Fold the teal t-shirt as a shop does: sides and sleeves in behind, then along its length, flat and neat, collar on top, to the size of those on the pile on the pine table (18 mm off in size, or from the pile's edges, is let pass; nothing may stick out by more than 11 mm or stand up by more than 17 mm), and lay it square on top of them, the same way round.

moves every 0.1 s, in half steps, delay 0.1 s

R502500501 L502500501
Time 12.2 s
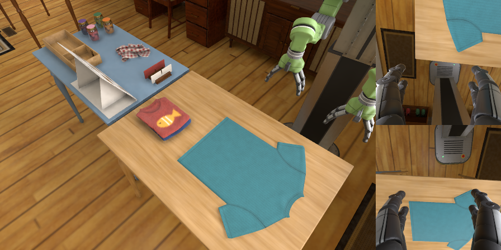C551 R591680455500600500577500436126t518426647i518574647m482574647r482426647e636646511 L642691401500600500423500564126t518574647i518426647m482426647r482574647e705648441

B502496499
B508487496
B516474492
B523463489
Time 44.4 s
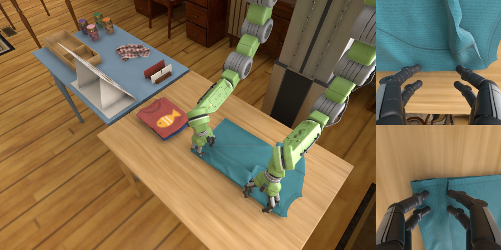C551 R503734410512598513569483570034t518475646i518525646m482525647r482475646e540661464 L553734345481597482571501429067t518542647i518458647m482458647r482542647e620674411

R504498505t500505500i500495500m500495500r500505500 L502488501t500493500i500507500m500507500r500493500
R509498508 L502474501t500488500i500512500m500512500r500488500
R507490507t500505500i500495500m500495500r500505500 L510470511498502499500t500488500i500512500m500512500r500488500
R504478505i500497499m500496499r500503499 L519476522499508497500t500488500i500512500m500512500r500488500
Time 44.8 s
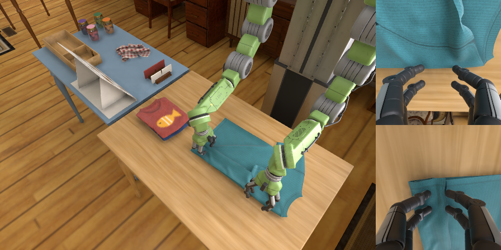C551 R504734411512599512569483570024t518480646i518520646m482520647r482480646e541661465 L554730346481597482570500429046t518531647i518468647m482468647r482532647e620673412

R506476509t500513495i500481493m500481493r500519493 L529482533500514496500t500488500i500512500m500512500r500488500
R512484515497500501500t500522489i500468484m500468484r500532484e511492516 L532482535502516497500t500496499i500504499m500504499r500496499e513502513
R515488521t500498501i500503502m500503502r500497502 L536482540503518495500t500486495i500520493m500520493r500480493
R517486525499500502500t500490505 L540482542502520494500t500496500i500503500m500504500r500497500
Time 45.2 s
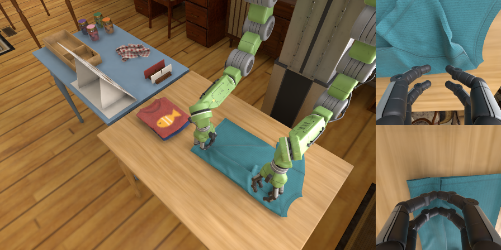C551 R505730413511599511569484570000t518492642i518503640m482505641r482494641e542660468 L559727352482597484563499423027t518521646i518478646m482478646r482522646e624673415

R521486527498500503500r500489505 L542482546502520494500i500501502m500501502r500499502
R524486529 L544484550502522494500t500497499i500506499m500506499r500494499
R526486531498500503500 L548484552502522494500t500501501i500499501m500499501r500501501
R525488532498500503500 L549488553503524492500t500502501
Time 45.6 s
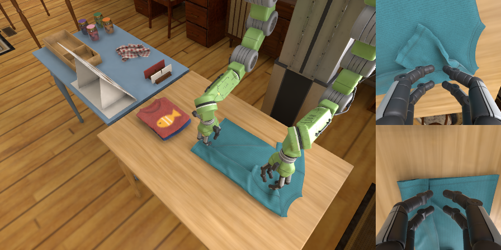C551 R510727419509599510569486571019t518483647i518517646m482517647r482483647e547660474 L568723362484598488550497414011t518514645i518487645m482487645r482513645e631673423

R525490535496500502500 L549490553503524492500
R527490536496500502500 L550492556503526492500
R529492537 L550494556503526492500
R529494537498500503500 L552496557503526492500m500499500
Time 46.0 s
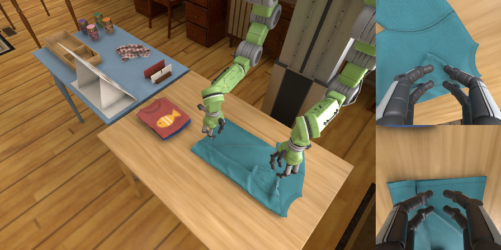C551 R515725426507600507570490571019t518482647i518517646m482517647r482483647e554660483 L579721373487599492533496406018t518517647i518483646m482483647r482517646e640670431

R529498537498500503500 L552500557503526492500
R529500537496500502500 L552504557502526494500
R530502535496500502500 L550508556503524495500
R530502535498500503500 L549510553504524493500
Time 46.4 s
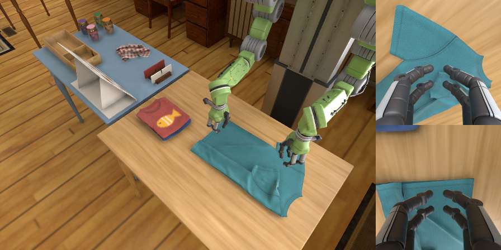C551 R521725433505600504570494571019t518482647i518517646m482517647r482483647e560660493 L590721385491599495514496401018t518517647i518483646m482483647r482517646e650666440

R526504533498500503500 L548512552503524492500
R523508534496500502500e526502540 L546514551502524494500e548484528
R525510532496500502500 L543514548502522494500
R524508529 L540514545502520494500
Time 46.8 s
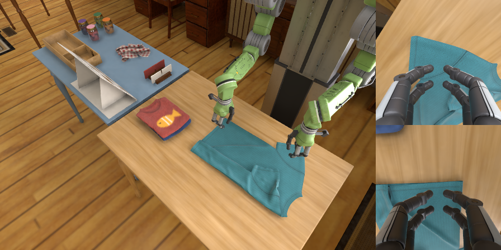C551 R527726441502600502570497571019t518482647i518517646m482517647r482483647e566659502 L600724396495600498497498400018t518517647i518483646m482482647r482517646e660661448

R521508527499500502500 L538516541502518494500
R519512526498500503500 L536518537503516495500
R517512522 L529516533502516497500
R514508519499500502500 L525514528502514497500
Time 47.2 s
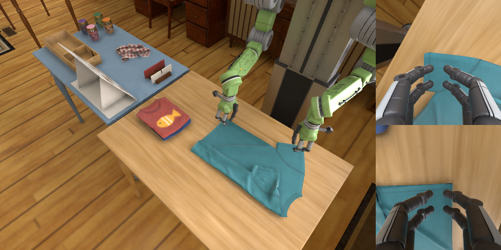C551 R531728447500600500570500571019t518482647i518517646m482517647r482483647e572658511 L609728406499600500482499402018t518517647i518483646m482482647r482517646e672655450

R510506511 L517510518501508498500
Re505532508 Le514508497
Le507514497
Le503514495
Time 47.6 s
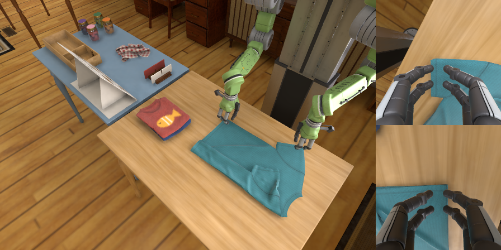C551 R533729448500600500570501571019t518482647i518517646m482517647r482483647e573660514 L611729408499600500479500402018t518517647i518483646m482482647r482517646e675653449

Le502512497
R500500500 Le503512495
Le503512495
Le503512495
R498502499 L497500501
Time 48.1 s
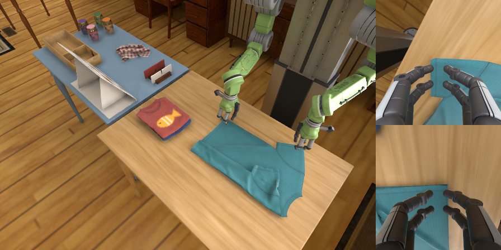C551 R533729448500600500570500571019t518482647i518517646m482517647r482483647e573661514 L611729408500600500479500402018t518517647i518483646m482482647r482517646e675653449

Le503512492
L498500499
hold
hold
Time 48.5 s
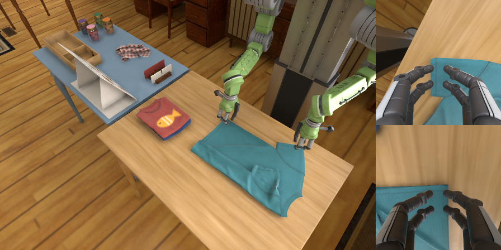C551 R532729448500600500570500571019t518482647i518517646m482517647r482483647e573662513 L611729408499600500479500402018t518517647i518483646m482482647r482517646e675654449

R500504500 L500504500
R500510500 L498510499
R500514500e501512503 L498514499e498502499
R502516501e502514504 L498516499
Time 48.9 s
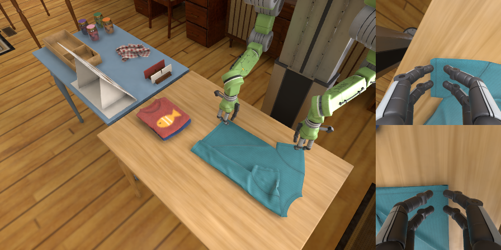C551 R533730448500600500570500571019t518482647i518517646m482517647r482483647e573663514 L611731408500600500479500402018t518517647i518483646m482482647r482517646e675655449

R502516501 L500518500
R502518501 L500518500
R500518500 L499516497
R499516502 L499516497
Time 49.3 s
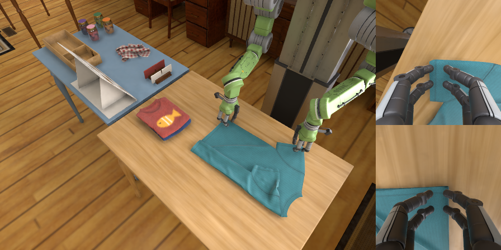C551 R533734448500600500570500571019t518482647i518517646m482517647r482483647e573664514 L611734408500600500479500402018t518517647i518483646m482482647r482517646e674656449

R501514503 L500514500
R500512500 L500512500
hold
hold
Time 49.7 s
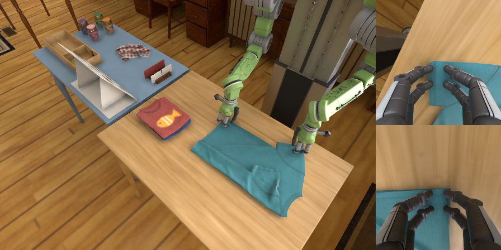C551 R533737449500600500570500571019t518483647i518517646m482517647r482483647e573665514 L611737408500600500479500402018t518517647i518483646m482483646r482517646e673656449

R502504501t500503500i500498500m500497500r500503500 L499504497t500498500i500502500m500502500r500498500
R502504504t500505500i500495500m500495500r500505500 L499504494t500495500i500504500m500504500r500495500
R504502505t500505500 L497504493m500504500
Rt500505500i500496500m500495500r500505500 L499504494t500495500i500504500m500504500r500496500
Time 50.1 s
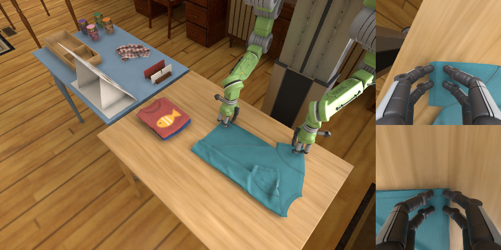C551 R533737449500600500570500571012t518486647i518515646m482514646r482486647e573664514 L611737407499600500479500402013t518514646i518485646m482485646r482514646e672657450

R502504504t500505500i500495500m500495500r500505500 L499502494t500496500i500504500m500504500r500496500
R502502504t500505500m500495500r500505500 Lt500496500m500504500r500496500
R504502505t500505500i500495500m500495500r500506500 L500504496t500496500i500504500m500504500r500496500
R504504505t500505500i500495500m500495500r500506500 L500502496t500496500i500504500m500504500r500496500
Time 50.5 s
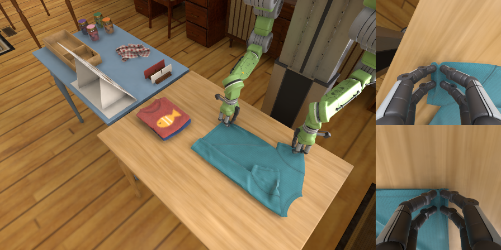C551 R534737450500600500570500571003t518492647i518510647m482509647r482491647e573664515 L610737406499600500479500402004t518509646i518489646m482489646r482510646e671657451

Rt500506500i500495500m500495500r500506500 L499502497t500496500i500504500m500504500r500496500
Rt500506499i500494499m500494499r500505499 Lt500495500i500504500m500504500r500495500
Rt500502499i500493499m500492499r500502499 Lt500495500i500505500m500505500r500495500
Rt500509496i500488495m500488495r500513494 Lt500499500i500503500m500506500r500494500
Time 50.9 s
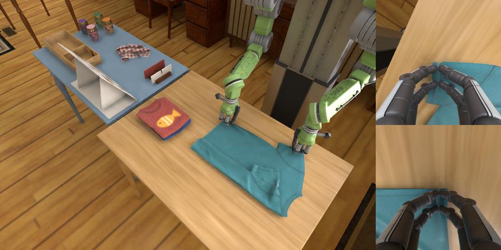C551 R534736450499600499570501571000t518494648i518509648m482508648r482492648e573664515 L610737406499600500479500402000t518506647i518490647m482491647r482507647e670657451

Rt500520490i500474486m500474485r500528485 Li500501499m500507499r500493499
Rt500530482i500463474m500463473r500541473 Lt500491496i500511495m500511495r500488494
Rt500531480i500460471m500460470r500543470 Lt500480490i500526486m500526485r500474484
Lt500472482i500538475m500538473r500462472
Rr500542470 Lt500470480i500540472m500540471r500460470
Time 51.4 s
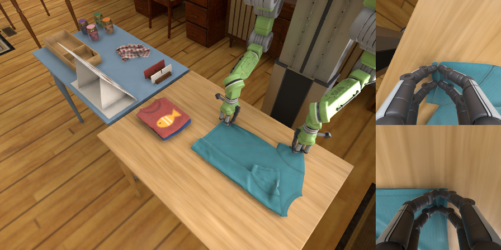C551 R534736450500600500570501571000t518494648i518507647m482506648r482492648e573664515 L610736406499600500479500402000t518505647i518491647m482492647r482506648e670657451

R502500501 L500498500499502497500
R502496501 L498486499496502495500t500470481
R500492500 L498476496494504494500
R497488498 L496472495494504494500
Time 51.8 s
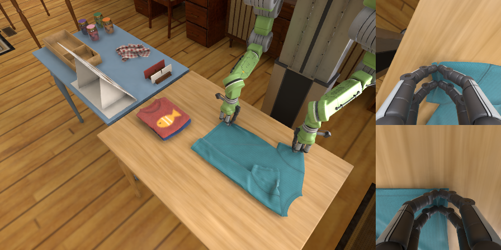C551 R534736450500600500570500571000t518494648i518507647m482506648r482492648e573664516 L610735406501600498477498403000t518505647i518491647m482493647r482506647e672657449

R497486498 L492472495494506494500
R496486495 L490472494495506492500
L493478493496504495500
R498498499 L495490497
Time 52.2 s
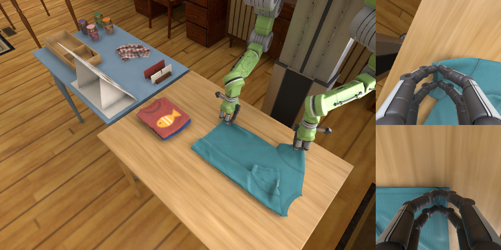C551 R534733449500600500570500571000t518494648i518507647m482506648r482492648e573663515 L609728404506600494473495404000t518505647i518491647m482493647r482506647e674658440

hold
hold
hold
hold
hold
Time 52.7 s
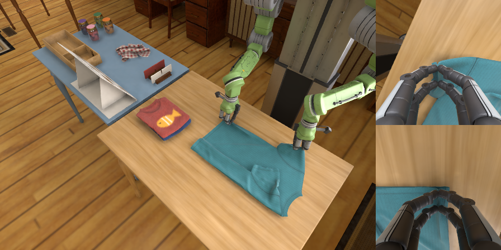C551 R534733449500600500570500571000t517494648i518506646m482506648r482492648e573663515 L608728404506600493473495404000t518505647i518491647m482493647r482506647e674658440

Ri500466475
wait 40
Rt501527482i500467477m500463473r500540472
Rt501513491i500482489m500478485r500524485
R499500497t500493498i500506499m500503496r500499496
Rt500484499i500518501m500515499r500486499
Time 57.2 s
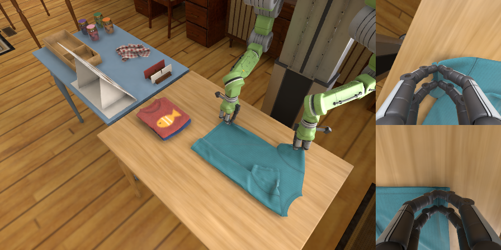C551 R534733450500600500570500571000t518494647i518504645m482507648r482492648e573663515 L608728404506600493473495404000t518505647i518491647m482493647r482506647e674658440

Rt500485500i500519502m500517500r500483500
Rr500486501
Ri500506501m500505501r500495501
hold
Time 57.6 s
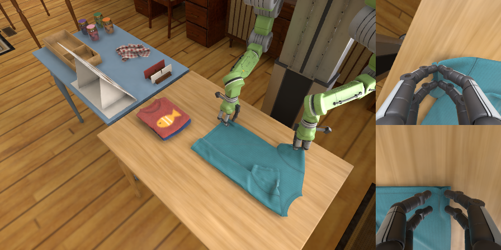C551 R534733449500600500570500571027t518478646i518521646m482522646r482478646e573664515 L608728404506600494473495404000t518505647i518491647m482493647r482506647e674658440

hold
Rm500499500r500501500
R501500498
hold
R502500497
R501502498
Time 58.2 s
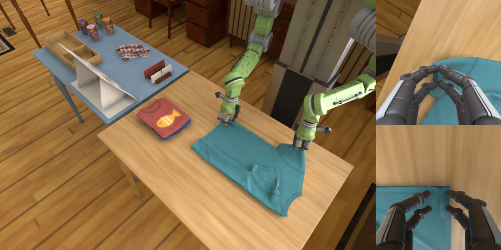C551 R534733449500600500570500571029t518477646i518523647m482523647r482477647e573664515 L608728404506600493473495404000t518505647i518491647m482493647r482506647e674658440

R501506498
R501508498
R501510498
R500510500
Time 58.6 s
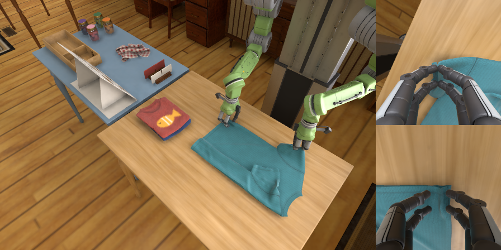C551 R534734449500600500570500571029t518477646i518523647m482523647r482477647e572664515 L608728404506600493473495404000t518505647i518491647m482493647r482506647e674658440

R500510500
R500512500
R498510499
R498506499
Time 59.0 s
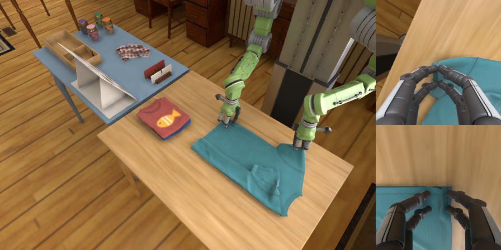C551 R534737448500600500570500571029t518478646i518523646m482522647r482478647e572665515 L608728404506600493473495404000t518505647i518491647m482493647r482506647e674658440

hold
Rr500499500
hold
Rt500503500i500496500m500496500r500504500
Rt500504500i500495500m500495500
Rt500504500m500495500r500505500
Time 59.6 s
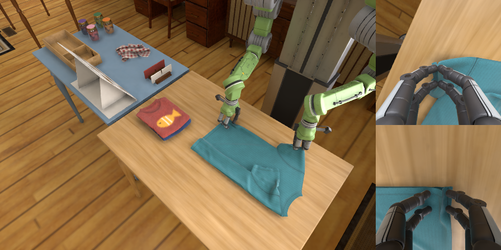C551 R534737448500600500570500571028t518478646i518522646m482522647r482479646e572665515 L608728404506600493473495404000t518505647i518491647m482493647r482506647e674658440

Rt500504500i500495500m500495500r500505500
Rt500504500i500495500m500495500r500505500
Rt500504500m500495500r500505500
Rt500504500i500496500m500495500r500505500
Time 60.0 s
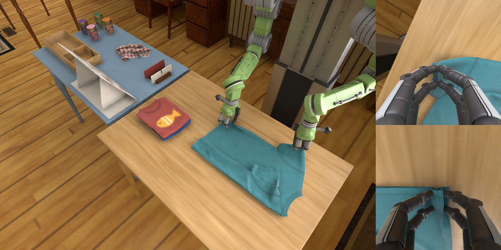C551 R534737448500600500570500571017t518484646i518516646m482516647r482484646e572665514 L608728404506600493473495404000t518505647i518491647m482493647r482506647e674658440

Rt500504500i500496500m500495500r500505500
Rt500504500i500496500m500495500r500505500
Rt500504500i500496500m500495500r500505500
Rt500504500i500495500m500495500r500505500
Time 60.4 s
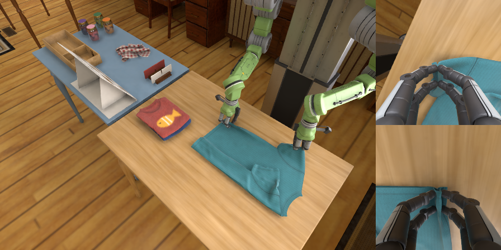C551 R534737448500600500570500571007t518488646i518512646m482510647r482489647e572665514 L608728404506600493473495404000t518505647i518491647m482493647r482506647e674658440

R501504503t500504500i500495500m500495500r500505500
Rt500505500i500495500m500494500r500506500
Rt500506500i500494499m500493499r500502499
Rt500506500i500492499m500497499
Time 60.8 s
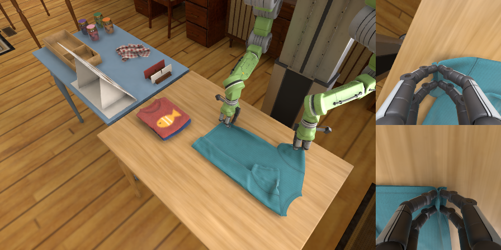C551 R534736448500600499570501571002t518491648i518510648m482508648r482490648e572665515 L609728404506600493473495404000t518505647i518491647m482493647r482506647e674658440

Rt500505498i500493497m500493497r500508497
Rt500516492i500477489m500477489r500524489
Rt500526484i500464477m500465477r500537477
Rt500530480i500458470m500458470r500543470
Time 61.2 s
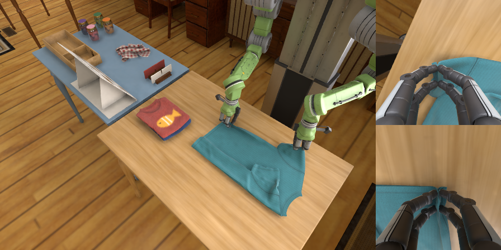C551 R534736448500600500570501571000t518493647i518508647m482507647r482491648e572665515 L609728404506600493473495404000t518505647i518491647m482493647r482506647e674658440

Rm500459470
Ri500459471
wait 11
R499496502 L498492496498502496500
R497488501 L493484493496506495500
R497486498 L489478491496506495500
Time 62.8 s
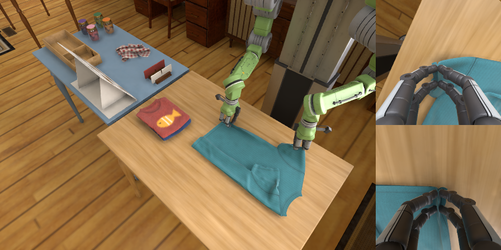C551 R534735448500600500570500571000t518493647i518508647m482507647r482491648e572664515 L608726403508599492471494404000t518505647i518491647m482493647r482506647e674659438

R496486495 L488476490495506492500
R496486495 L486474489495508492500
R493486496 L484474488495510492500
R493486496 L485474486494510491500
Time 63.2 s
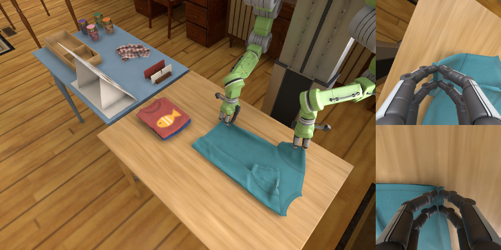C551 R534733448500600500570500571000t518493647i518508647m482507647r482491648e572664514 L606721401511599488466493406000t518505647i518491647m482493647r482506647e672660434

R494486494 L482472484494512491500
R493488493 L480472483496512491500
R493488493 L480472480496512491500
R491488492e498498496 L477472476495514490500e460516484
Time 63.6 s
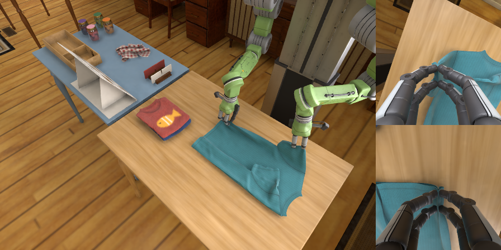C551 R532730446500600500570500571000t518493647i518508647m482507647r482491648e572664512 L602716398516597484458492410000t518505647i518491647m482491648r482505647e666661430

R490488489e496498491 L475472477495514490500r500462472e458512485
R491490492e495502490 L473472476496516491500e456504487
R490490489e497504493 L472474473498516492500e456494491
R489490491 L472476470499516490500
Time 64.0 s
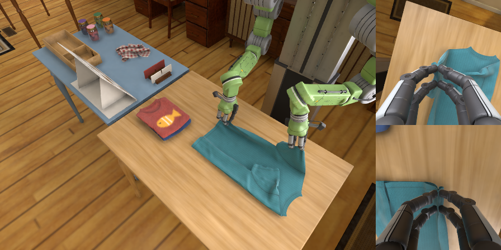C551 R530727444500600500570500571000t518493647i518508647m482507647r482491648e571664510 L597709392521596479447493415000t519505647i518491647m482491648r482505647e657663427

R489490488 L470474469499518490500
R489492488 L467476467500520493500
R489492488 L464480463502520494500
R488496490 L463486462503520495500
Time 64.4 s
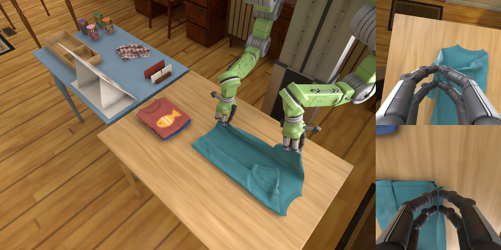C551 R528725442500600500570500571000t518493647i518508647m482507648r482491648e569665506 L589704384524594477435498424000t519505647i518491647m482491648r482505647e645661425

R487498487 L463492462503520495500
R485500486 L463498462503520495500
R487502487 L464504463505520496500
R487504487 L465510466507520500500
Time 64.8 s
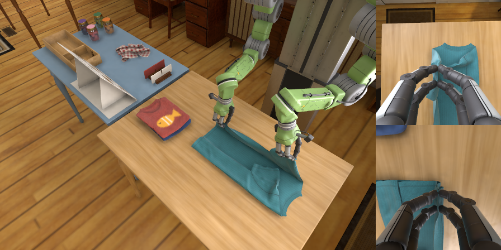C551 R525725439500600500570500571000t518493647i518508647m482507648r482491648e567665504 L582703377525594476426503433000t519505647i518491647m482491648r482505647e637660422

R487504487 L467514467507520500500
R488504490 L470518469507518500500
R489506491 L472520470508518503500
R491508492 L473522471508518505500
